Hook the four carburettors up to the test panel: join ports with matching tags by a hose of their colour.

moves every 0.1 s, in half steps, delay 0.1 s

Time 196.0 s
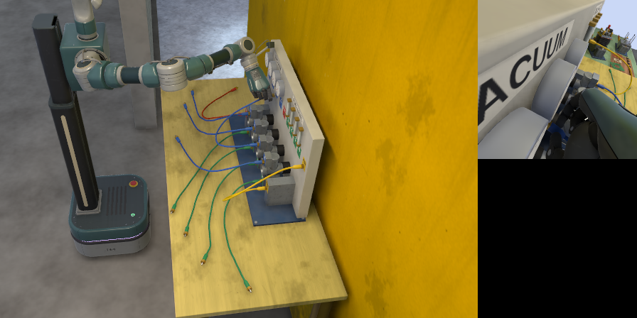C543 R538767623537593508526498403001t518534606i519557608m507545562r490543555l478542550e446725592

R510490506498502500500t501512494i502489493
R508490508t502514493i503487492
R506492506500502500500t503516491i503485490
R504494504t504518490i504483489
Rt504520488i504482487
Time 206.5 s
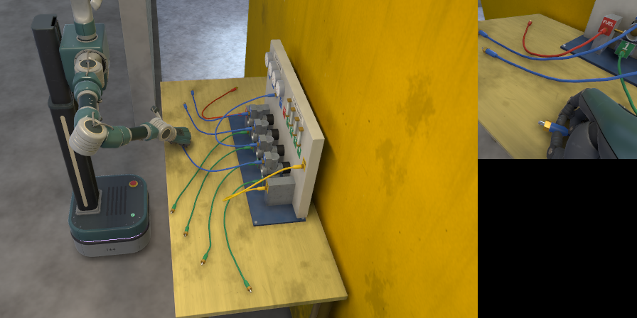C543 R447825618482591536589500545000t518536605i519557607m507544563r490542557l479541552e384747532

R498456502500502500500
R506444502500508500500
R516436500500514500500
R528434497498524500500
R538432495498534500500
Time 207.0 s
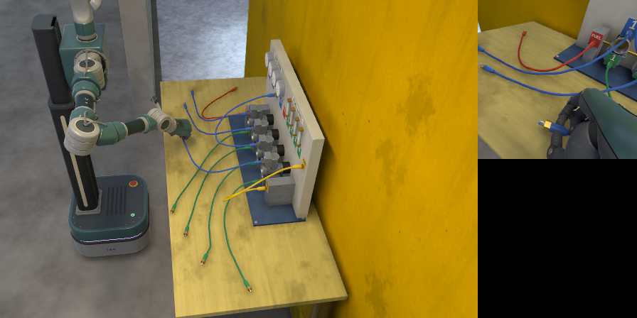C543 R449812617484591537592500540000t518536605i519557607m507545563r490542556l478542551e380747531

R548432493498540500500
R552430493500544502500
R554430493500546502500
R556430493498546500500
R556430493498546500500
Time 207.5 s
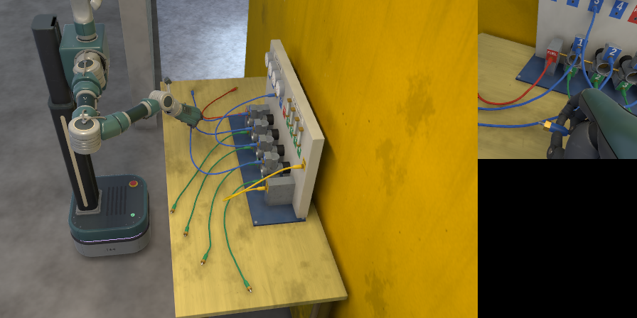C543 R462794615498592540600501503000t518536605i519557607m507545563r490542556l478542551e384745532

R556430493498546500500
R554430493498544500500e556472521
R554430493500544500500e558464525
R556430491500546502500
R558436491498546502500
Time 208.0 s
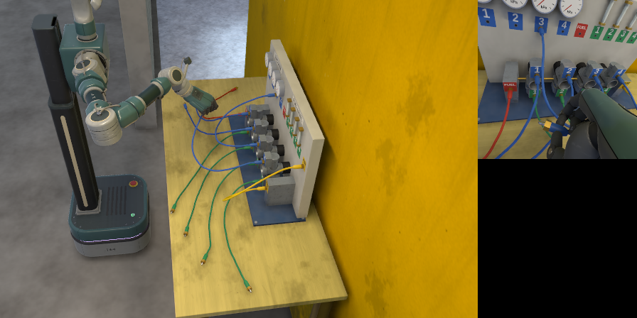C543 R479774612514592537592501462000t518536605i519557607m507545563r490542556l478542551e399739537

R564442493498544500500
R568452493498544500500
R572464491500544500500
R576476489500544500500
R580490489498544502500e559472559
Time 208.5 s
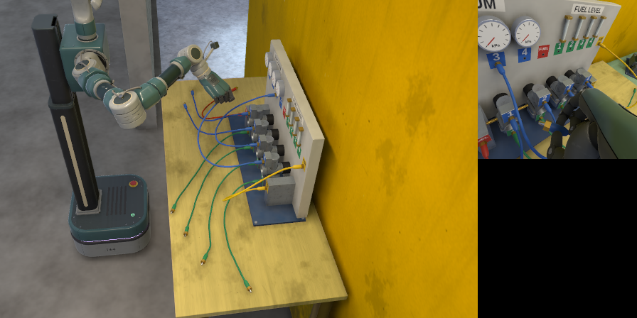C543 R497760609527592528568503427000t518536605i519557607m507545563r490542556l478542551e417730548

R580500489498544502500
R576512491500544500500
R572528491500542500500
R568534493498536500500
R562532497498530500500
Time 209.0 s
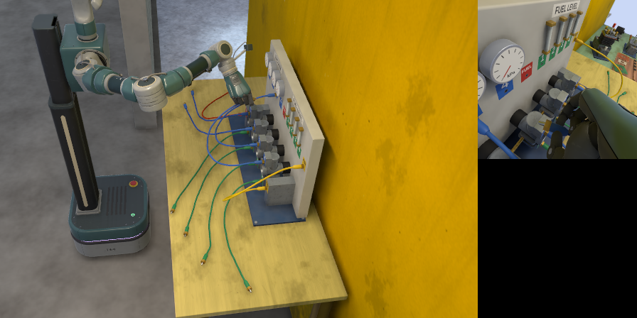C543 R519762606534593516533504406000t518536605i519557607m507545563r490542556l478542551e433726565

R554522501500522498500
R544514505500512498500
R528506505
R516500504
R506498502
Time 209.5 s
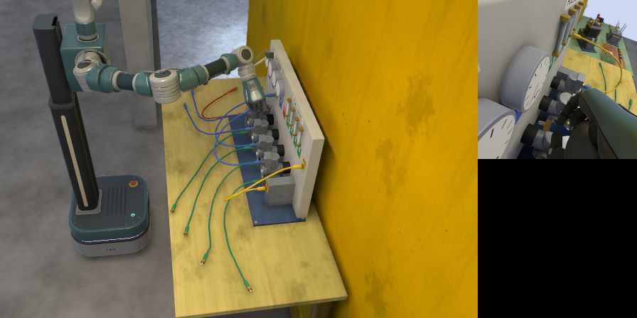C543 R534768605536593510517504401000t518536605i519557607m507545563r490542556l478542551e442728579

R500498502
hold
hold
R504496504500508500500
R512494504500514500500
R518494508500512500500
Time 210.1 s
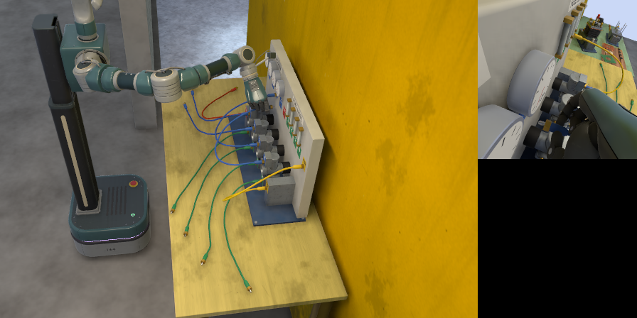C543 R535768605537593509515504401000t518536605i519557607m507545563r490542556l478542551e443728581

R520494506500510500500
R518496504
R514498504500502498500
R512496504500502498500
R512494506
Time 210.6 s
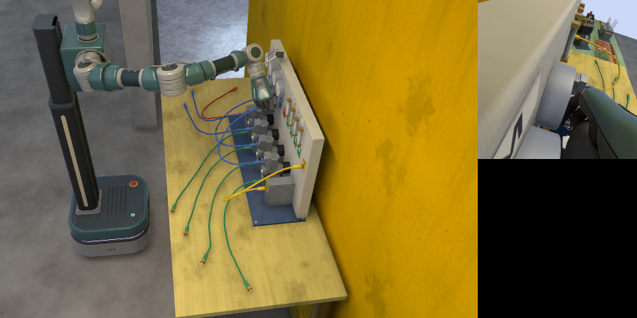C543 R540767606537593506507504400000t517536605i519557607m507545563r490542556l478542551e446728590

R514496508500502500500
R510498506
hold
hold
hold
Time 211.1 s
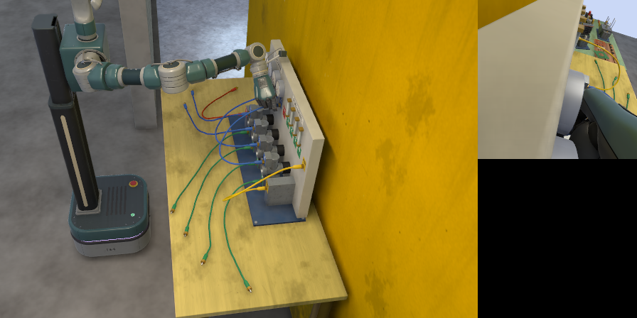C543 R543766607537593506505504400000t516536605i519557607m507545563r490542556l478542551e447728594

R502496504
hold
R498498504500498500500
R496498502
R496498502t505518489r500501499
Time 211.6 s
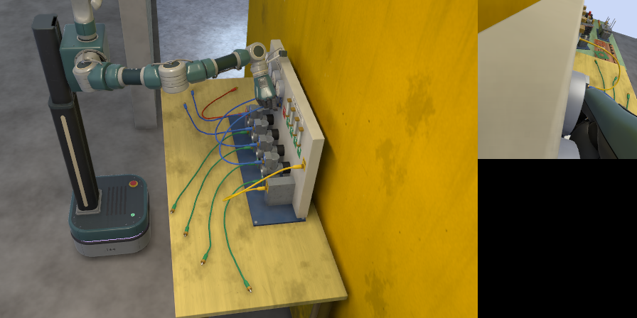C543 R543766607537593506506504400000t516536605i519557607m507545563r490542556l478542551e447728594

R496498502500498500500
hold
hold
Rt502510495i502489494
Rt499500500i500499500
Rt500499500i500501500
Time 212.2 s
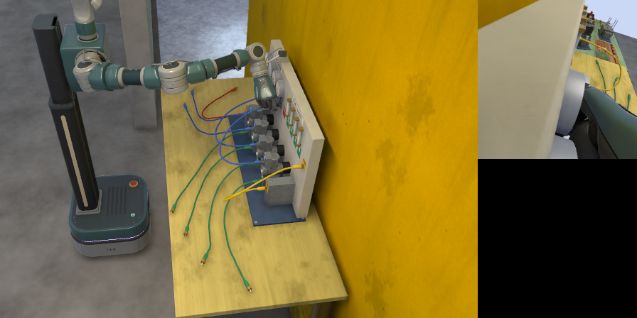C543 R543766607537593506507504400001t517536605i519557607m507545563r490543556l478542551e447728593

Rt500499500i500501500
Rt500498499i500501499
Rt500497500i500502499
Rt501497500
hold
Ri500501500m500499504r500499502l500499501
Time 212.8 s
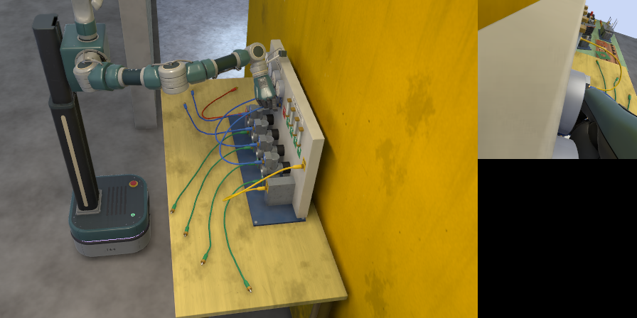C543 R543766607537593507507504400007t517531605i518561607m507545563r490543556l478542551e447728593

Rt500500501i500501501m500499506r500498506l500498505
Rm500500506r500499505l500499504
Rm499500506r500499503l501498504
Ri499501500m499499505r500498504l501499504
Rm500499504l501500504
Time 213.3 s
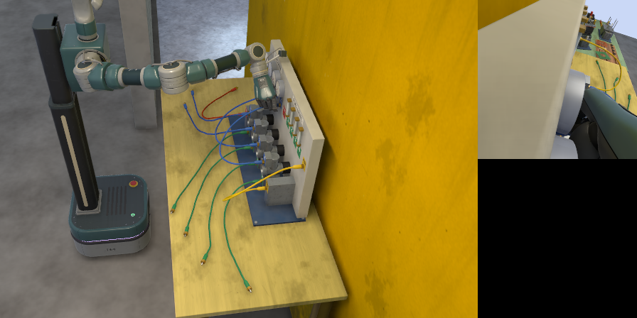C543 R543766607537593507507504400007t517531606i518562608m506544571r490541561l478539556e447728593

Rm500500502r500499503
R496496502
R494490500m500500501r500501501l500500501
R486482500r500501501
R474474498
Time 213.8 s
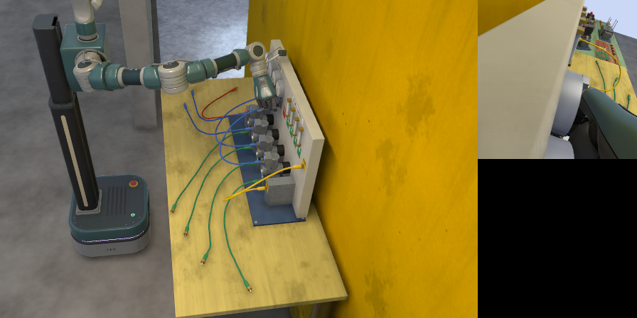C543 R542765607537593506507504400007t517531606i518563608m506543574r490540565l479539559e447728593

R460468499500498500500
R444466503500494500500
R432470513500486498500
R421476529500476500500
R417486545498468500500
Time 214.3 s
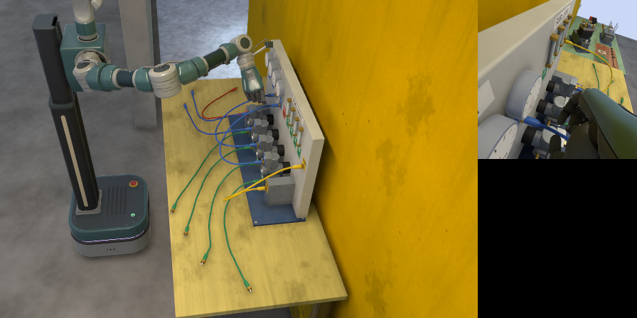C543 R529757608538592509515504401007t517531606i518563608m506543574r490540566l479539560e442723581

R415498556498460500500
R417512565500454500500
R419526565500452500500
R423542563500452500500
R425554561500450500500
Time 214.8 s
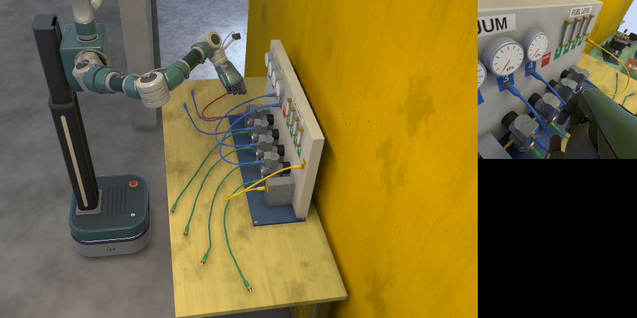C543 R507760624533592522551502414007t517531606i518563608m506543574r490540566l479539560e434724567

R425562561500450500500
R427562559500450500500
R427564559500450500500
R427564559500452500500
R427562561500452498500e492524484
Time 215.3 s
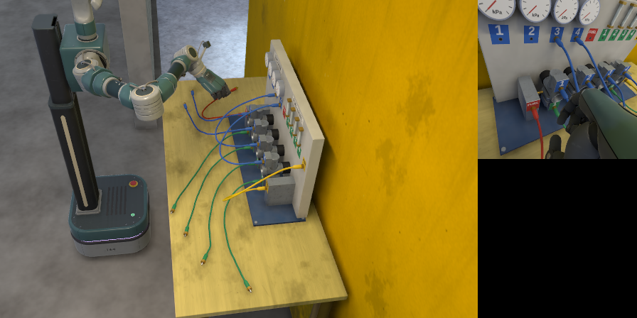C543 R487777640520592533584501446007t517531606i518563608m506543574r490540566l479539560e429732559

R429562559502452498500e494524490
R429562559502452500500
R429562559500450500500
R429562561500450498500
R429562561502452498500
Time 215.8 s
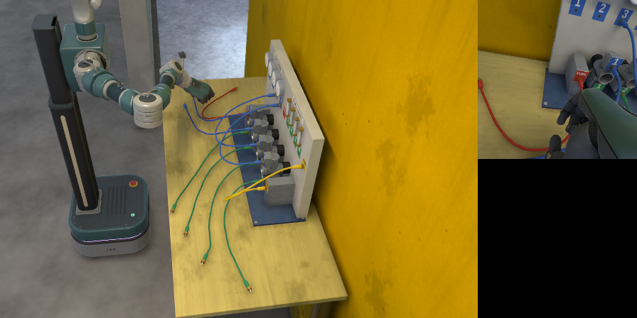C543 R468795656504592539599500489007t517531606i518563608m506543574r490540566l479539560e430739558

R431560557502456500500
R439552549502460500500
R453540539502468500500e510520512
R470526525500478500500e508508510
R482514516500488500500e504506504
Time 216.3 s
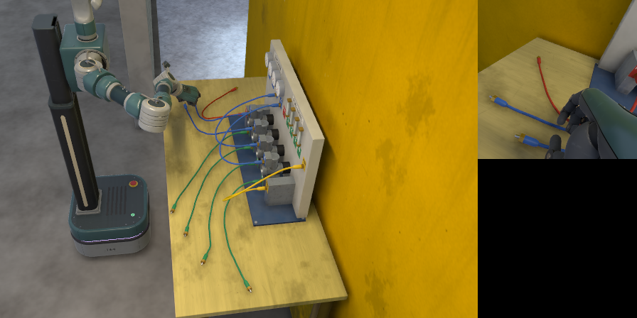C543 R452809669490592539597499526007t517531606i518563608m506543574r490540566l479539560e433747562

Re500504500
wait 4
R500500500
hold
R498500500
hold
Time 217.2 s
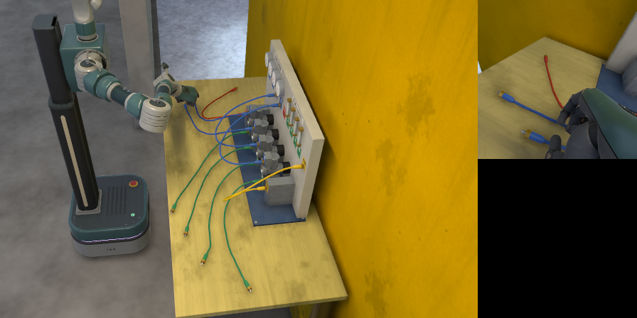C543 R451810670489592539596499529007t517531606i518563608m506543574r490540566l479539560e434748563

hold
R496508510t500498500i500502500
R492518520500502500500
R489532528500504500500i500501500
R487542532500504500500
R490542526
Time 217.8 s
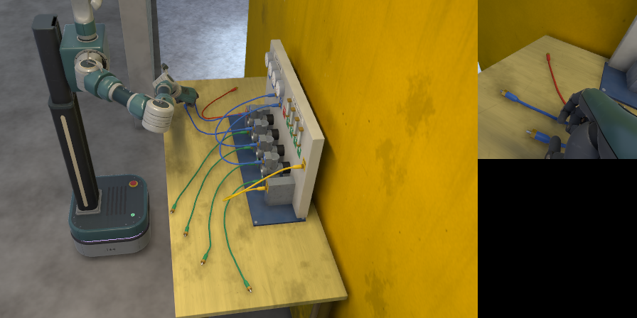C543 R450814674489592539596500527010t517529606i518565608m506543574r490540566l479539560e436751567

R494538514e506520520
R496532506e500516508
R496526502e496518502
R498520500e496514498
R500510502
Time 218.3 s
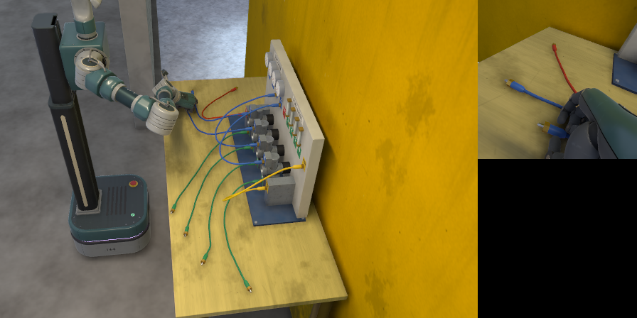C543 R449824677489591539596500527010t517529606i518565608m506543574r490540566l479539560e438758572

R498506502
hold
Rt500502500i500497500
Rt500505500i500495500
hold
Ri501495500
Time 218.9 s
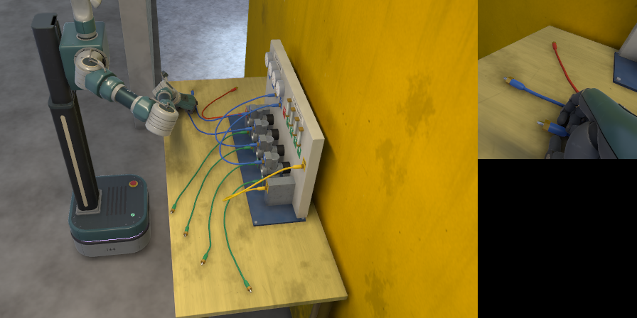C543 R449825677490591539596499527007t518531606i518563607m506543574r490540566l479539560e438759572

Ri501496501
Rt500499501i500498501
Rt501505497i501494496m500500499r500500499l500500499
Rt501513492i502487491m500500497r500500497l500500497
Rt502520488i504482488l501500497
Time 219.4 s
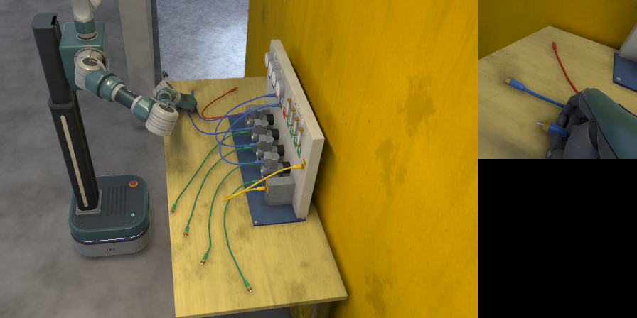C543 R449825677490591539596499527002t518534606i519558607m506543574r490540566l479539560e438759572

Rt501514492i500487492m500500497r500500497
Rt502512495i498490495m500500497r500500497l501501498
Rt503513493i501488494m500500497l500500498
Rt503516492i502486493m500500497r500500497l500500498
Rt503518490i503484490m500500497l500500498
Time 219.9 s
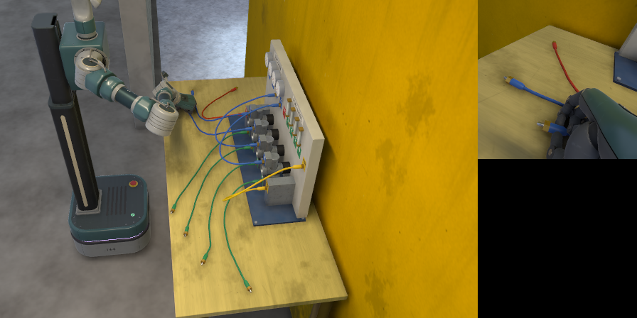C543 R449825677490592539596500527000t518535605i519557606m506544569r491540561l479540555e438759572

Rt503520488i504482489m500500497r500501497l500501498
Rm500500497l500501498
Rt502517490i503484491m500500497r499501498l500501498
R498500502t503519488i504482489m500501498
R498494502r499501499l500501499
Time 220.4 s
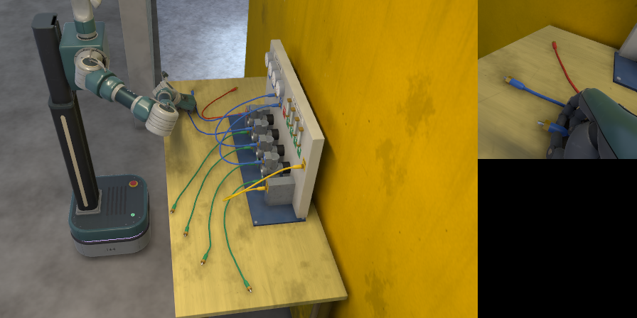C543 R449825677490591539596500527000t518536605i519557607m506544564r490541557l479541552e438759572

R498484502m500501499l500501499
R498470502t502516491i503486491m500501499r500501499
R500458500500502500500t501511494i502489494m500501498r500501498l500501499
R508448496500508500500t501508496i501492496
R518446490500514500500m501500500r500501499
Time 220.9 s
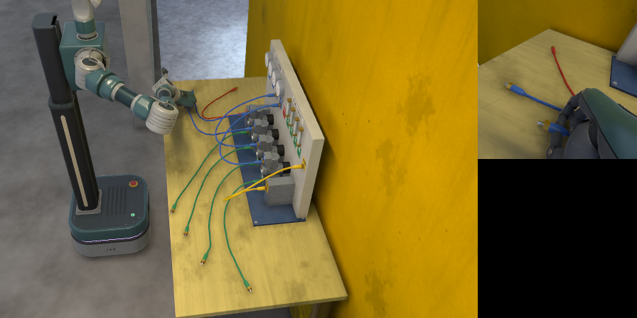C543 R449820677490591539597500526001t518535605i519557607m506545562r490542556l478542551e438756571

R534448483498524498500m500500501r500501500l500499500
R546452475498534498500
R557456469500540500500e498474494
R561458467500542500500e500472496
R563458467498544500500
